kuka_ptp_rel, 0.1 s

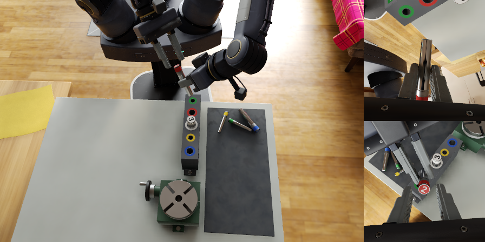R joints -48 13 -5 115 -40 32 37, 419 30 242, 56 32 -77, 51 -86 2, 34. L joints -4 35 7 80 16 82 50, 459 57 195, -33 -58 -75, 69 -69 22, 16. Torso joints 505. Camera 957 19 874, -48 2 -88, 12 99 -5

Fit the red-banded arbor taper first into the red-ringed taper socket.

R: PTP_REL {A1 0.19, A2 0.87, A3 -0.38, A4 0.07, A5 -0.62, A6 -1.07, A7 0.49}
L: GRIP(0.2)
